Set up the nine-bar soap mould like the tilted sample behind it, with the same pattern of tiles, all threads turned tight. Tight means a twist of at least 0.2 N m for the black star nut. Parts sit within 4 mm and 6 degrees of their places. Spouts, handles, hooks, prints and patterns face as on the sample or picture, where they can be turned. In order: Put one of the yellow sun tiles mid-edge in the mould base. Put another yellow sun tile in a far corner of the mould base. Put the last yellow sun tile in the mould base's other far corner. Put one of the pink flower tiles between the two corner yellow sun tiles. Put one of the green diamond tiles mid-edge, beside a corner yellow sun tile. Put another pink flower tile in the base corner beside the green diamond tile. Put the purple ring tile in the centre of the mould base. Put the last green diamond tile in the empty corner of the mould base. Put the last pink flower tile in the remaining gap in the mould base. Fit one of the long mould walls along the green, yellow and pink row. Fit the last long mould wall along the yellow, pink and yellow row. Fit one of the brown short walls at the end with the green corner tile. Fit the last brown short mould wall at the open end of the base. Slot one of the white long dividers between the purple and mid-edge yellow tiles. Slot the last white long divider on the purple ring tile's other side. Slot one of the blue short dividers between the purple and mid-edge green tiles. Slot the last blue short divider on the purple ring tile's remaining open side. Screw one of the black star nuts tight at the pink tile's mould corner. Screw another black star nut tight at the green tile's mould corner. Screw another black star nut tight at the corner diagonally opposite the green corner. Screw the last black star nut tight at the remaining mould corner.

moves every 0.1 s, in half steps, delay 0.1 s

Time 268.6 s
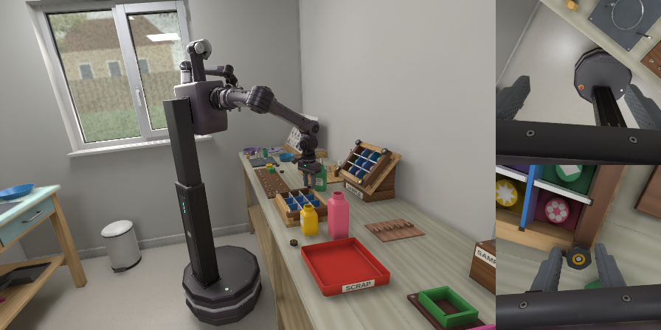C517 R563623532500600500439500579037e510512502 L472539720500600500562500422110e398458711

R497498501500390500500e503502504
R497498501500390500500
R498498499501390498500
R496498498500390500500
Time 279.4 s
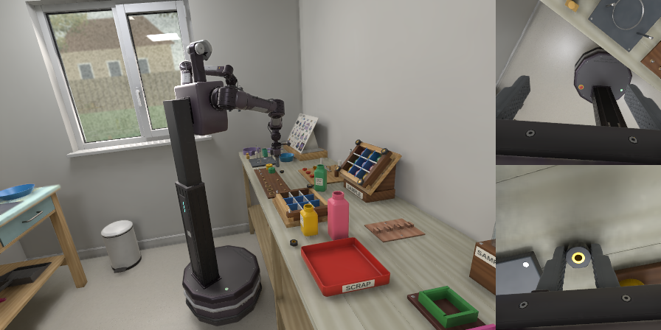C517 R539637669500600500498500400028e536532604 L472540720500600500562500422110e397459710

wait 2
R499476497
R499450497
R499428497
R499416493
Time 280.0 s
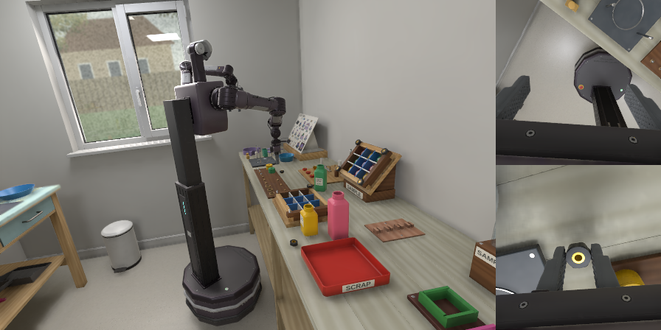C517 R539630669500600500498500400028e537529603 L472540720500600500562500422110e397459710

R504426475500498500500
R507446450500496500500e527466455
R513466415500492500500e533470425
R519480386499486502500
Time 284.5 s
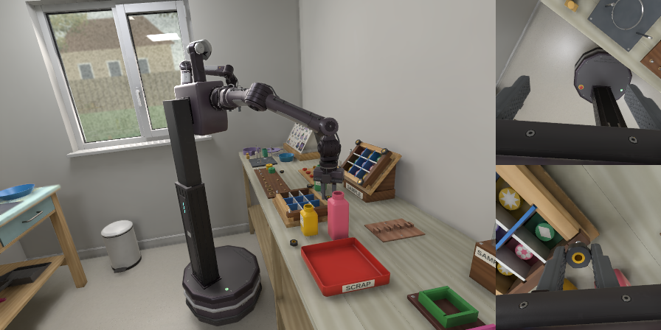C517 R571617483500600500587500451028e509510501 L472539720500600500562500422110e398458711

R496506500
R496506500
R498508499
R498508499
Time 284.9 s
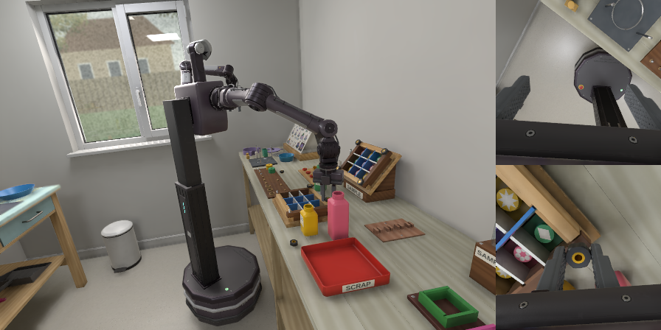C517 R571619483500600500587500451028e509510501 L472539720500600500562500422110e398458711

R497506501
R496508503
R496508503
R497506501
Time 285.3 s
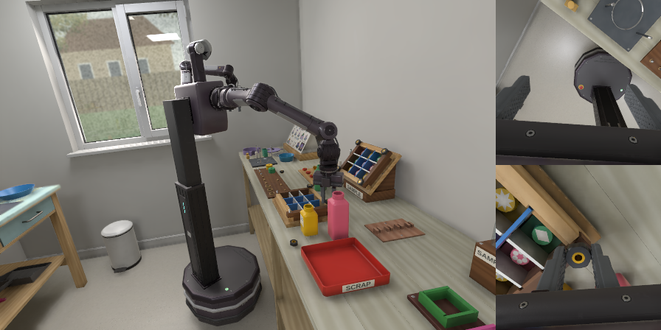C517 R571621483500600499587500451028e510510502 L472539720500600500562500422110e398458711

R497504501
hold
hold
hold
R498498504501546498500
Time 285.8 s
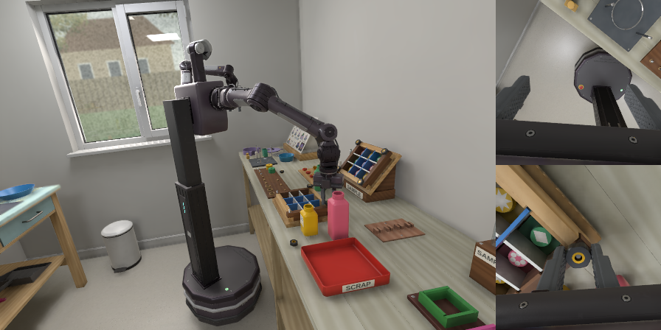C517 R571623482500600499587500451028e511510502 L472539719500600500562500422110e398459711

R499498502501592498500
R499498502500610500500e501516503
R500498500500612500500
R500498500501610498500
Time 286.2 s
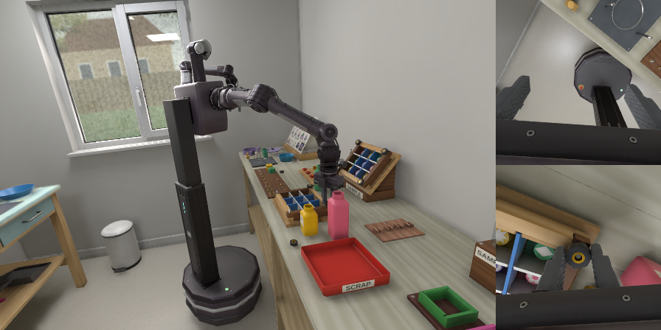C517 R571623482499600499549500413028e511512502 L472539720500600500562500422110e398459711

R500498500499610497500
R499498497498612499500e505498503
R499498497498610499500
R499498497498610499500
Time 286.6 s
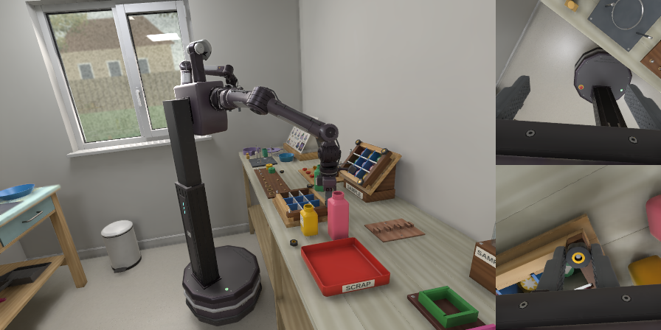C517 R571623482499600500468500405028e511513502 L472539720500600500562500422110e398459711

R499498497498610499500e505496503
R497498496498610499500
R497498496498610499500
R497498496498612499500
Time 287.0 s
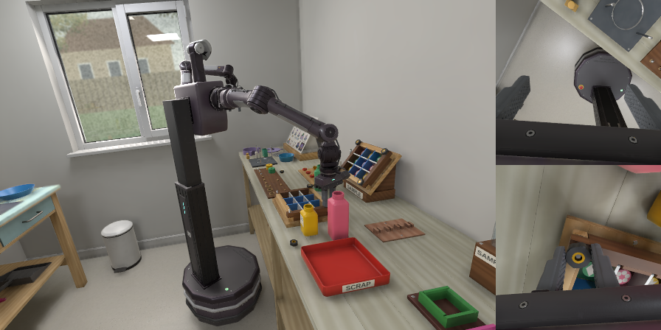C517 R571623482500600501409500459028e511513502 L472539720500600500562500422110e398458711

R496498496498612499500
R495498497497610501500
R495498497499610502500
R495498497499612502500
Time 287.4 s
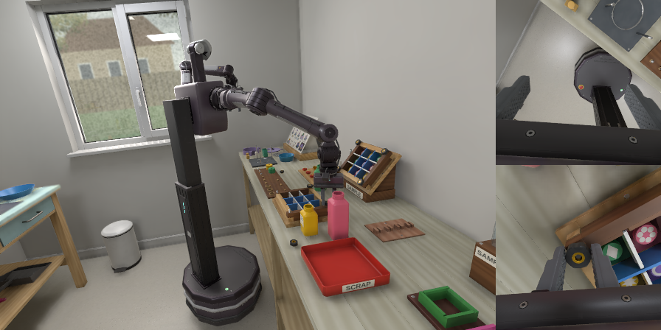C517 R571623482500600501409500541028e509514502 L472539720500600500562500422110e398458711

R492498498499612502500
R494498499500610500500
R493498501499610502500
R493498501499610502500
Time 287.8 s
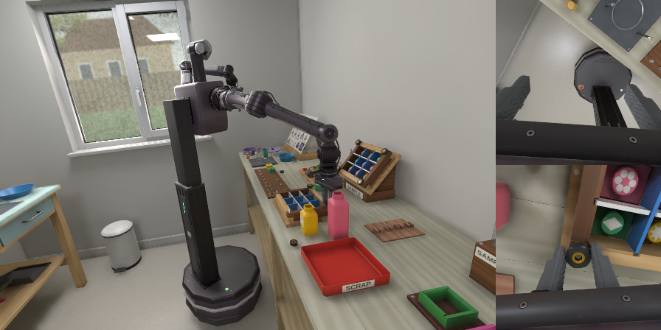C517 R571623482501600500469500595028e507517501 L472539720500600500562500422110e398458711

R493498501500610500500e494522499
R492498503500610500500
R494498504500610500500
R494498504500610500500e496528503
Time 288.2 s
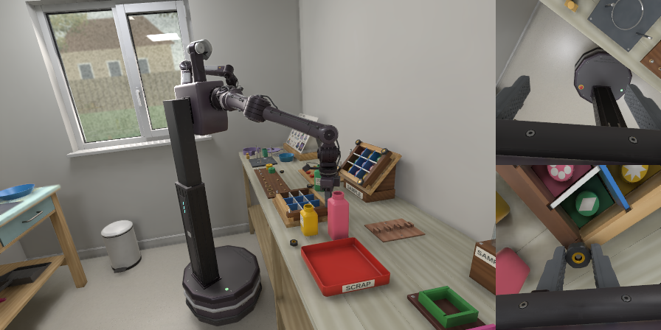C517 R571623482501600500550500587028e505521500 L472539720500600500562500422110e397458711

R494498504500602500510
R494498504500564500509
hold
hold
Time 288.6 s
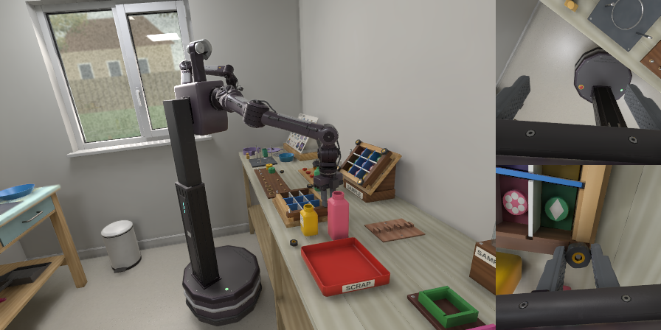C517 R571623482501600500594500535028e504526501 L472539719500600500562500422110e397458711

R499498502500500500500
hold
hold
hold
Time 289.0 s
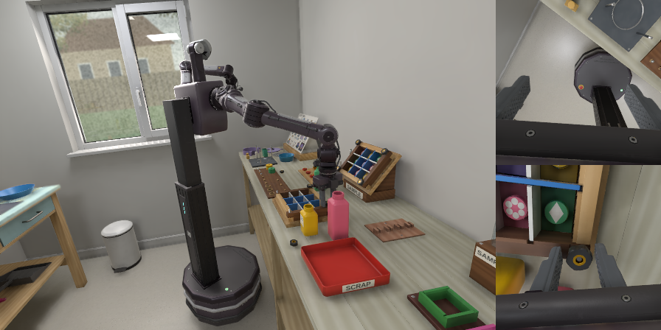C517 R570623483500600500594500533037e504526501 L472539720500600500562500422110e398458711

R496496500
hold
hold
hold
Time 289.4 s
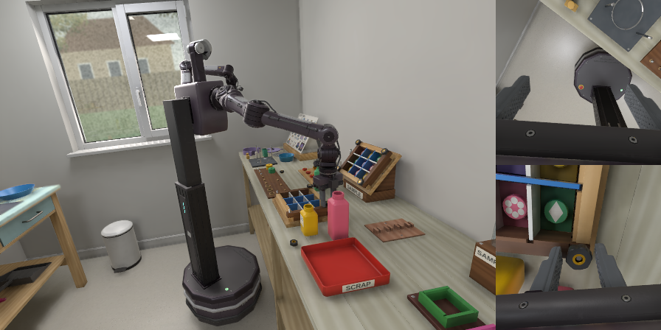C517 R570623483500600500594500533037e504526501 L472539720500600500562500422110e398458711

hold
R498498499500452500500
R499498497500406500500
R499498497500390500500
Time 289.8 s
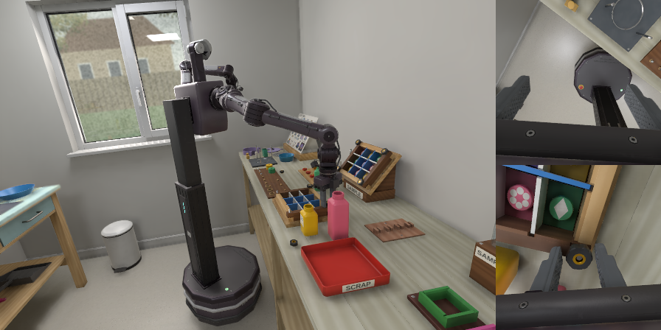C517 R570623482500600500583500555037e505525501 L472539720500600500562500422110e398458711

R497498501503390499500e513480502
R497496501503388499500
R497496501500388500500
R497498501498390499500
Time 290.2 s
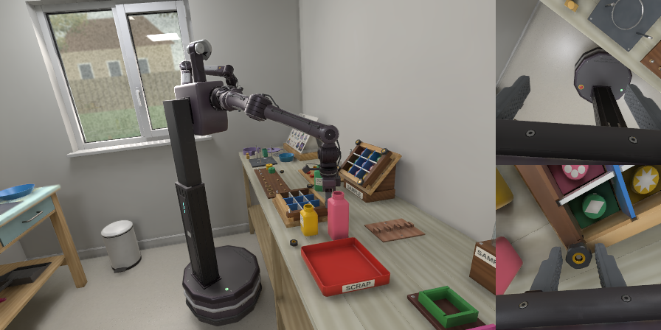C517 R571623482500600501514499599037e507519501 L472539720500600500562500422110e398459711

R497498501500390500500e509488504
R496498500500388500500
R497496501500388500500
R496496500500390500500
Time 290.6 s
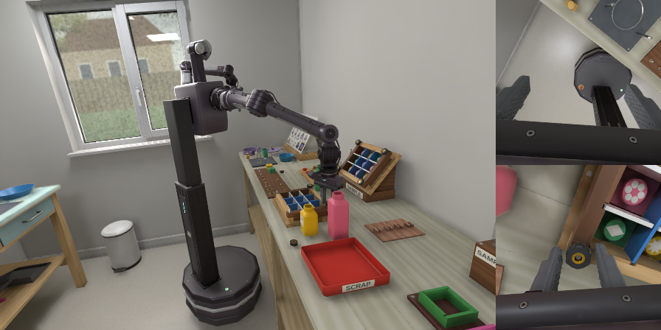C517 R570623482500600500435500576037e509516501 L472539720500600500562500422110e398459711

R497498501500390500500
R497498501500390500500
R497498501501388498500e506494501
R498498499501388498500
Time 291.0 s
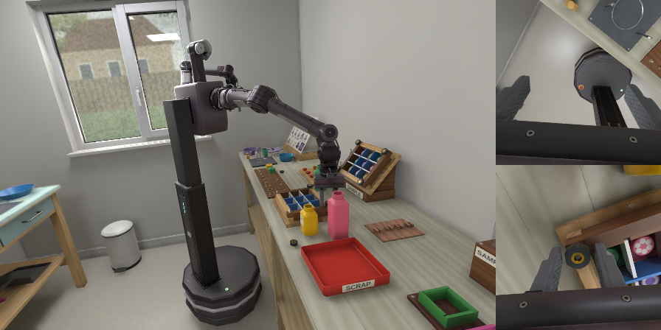C517 R570623482499600500400499503037e511512502 L472539720500600500562500422110e398459711

R498496499500390500500
R497496501500390500500
R497498501500388500500
R497498501500388500500e504498504
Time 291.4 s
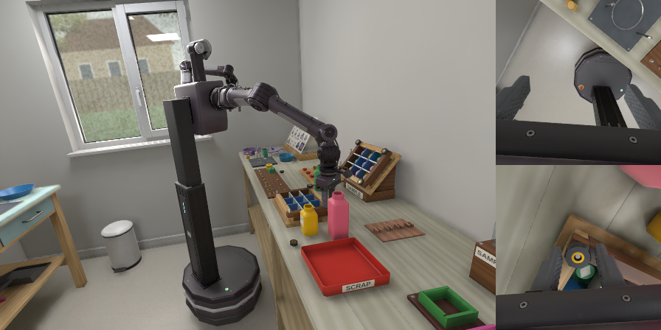C517 R571623482500600500431500427037e512510503 L472539720500600500562500422110e398458711

R497498501500388500500
R498496499501390498500
R496498500500390500500
R496498500500388500500
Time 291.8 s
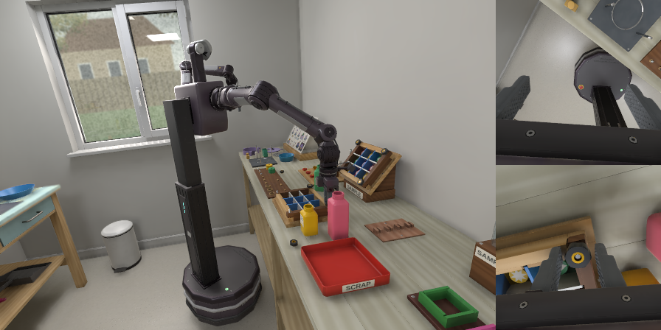C517 R570623482500600500509500400037e512509503 L472539720500600500562500422110e398459711

R497498501500388500500
R498498499500390500500e505502503
R499498502502398501480
R499496502500436500500
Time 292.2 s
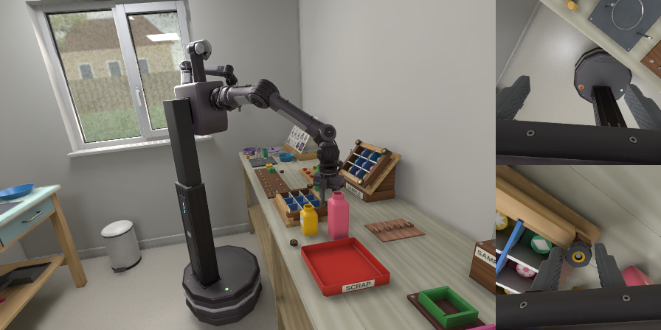C517 R571623482500600500580500440037e513507504 L472539720500600500562500422110e398459711

R496498500500476500500
hold
hold
hold
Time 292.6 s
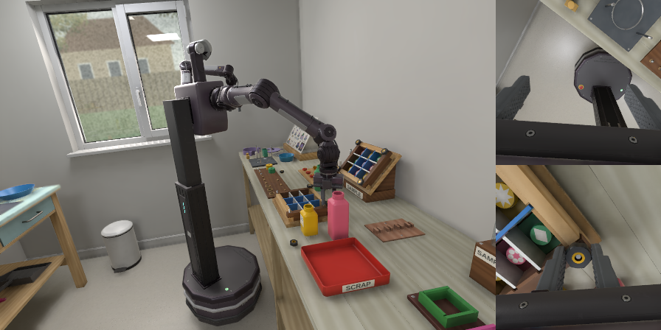C517 R571623482500600500590500457028e513507504 L472539720500600500562500422110e398459711

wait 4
R496496498
hold
hold
R496496498500546500500
R496496498500592500500
R496496498500608500500
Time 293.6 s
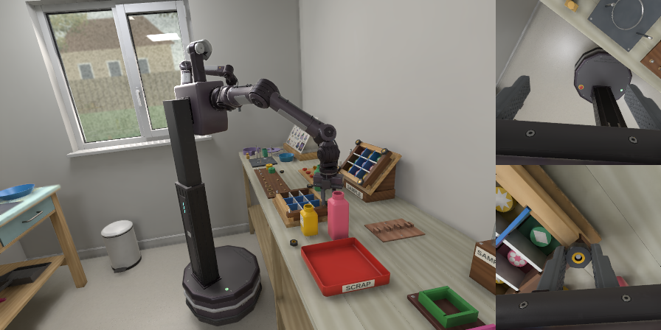C517 R571623482500600500583500445028e513507504 L472539720500600500562500422110e397459711

R496496498500610500500
R496496498498610499500e496512498
R496496500498610499500
R496496500498610499500
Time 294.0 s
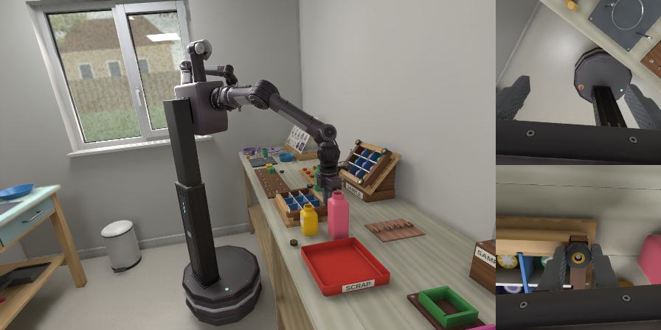C517 R571623482500600500516500401028e512508503 L472539720500600500562500422110e397459711

R496496500500610500500
R496496500500610500500
R496498500499610502500e502516501
R496498500499608502500
